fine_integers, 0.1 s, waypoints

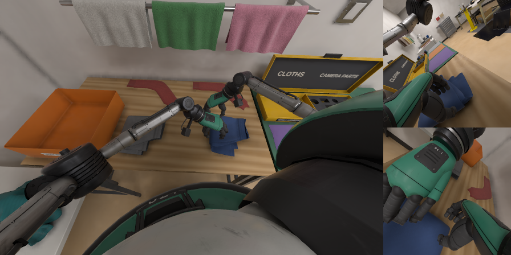R 417 -298 63, -10 -16 -98, 48 86 -19, 44, tips 15 18 125, 21 76 125, 4 76 125, -13 77 122, -28 78 109. L 311 -238 62, -9 -16 -98, 48 86 -18, 43, tips 15 -18 125, 21 -76 126, 4 -76 125, -12 -77 122, -28 -79 109. Base. Head -22 54. Camera 87 -27 573, 50 -22 -84, -37 -93 2
41742,-29775,6312,-7833,-29688,2742,4379,1509,1752,12450,2118,7621,12541,407,7641,12499,-1256,7696,12163,-2789,7845,10947,31063,-23755,6224,-7780,-29825,2744,4332,1524,-1786,12468,2075,-7593,12559,404,-7642,12539,-1243,-7686,12182,-2754,-7889,10913,0,0,0,-3800,9502

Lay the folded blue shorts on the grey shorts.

41722,-29660,4190,-7837,-29676,2850,4375,1522,1729,12452,2116,7654,12540,418,7609,12501,-1257,7624,12160,-2786,7829,10948,31211,-23785,4148,-7765,-29815,2730,4333,1535,-1811,12475,2075,-7488,12557,401,-7622,12542,-1247,-7758,12178,-2750,-7874,10914,43,-18,6,-3755,9502
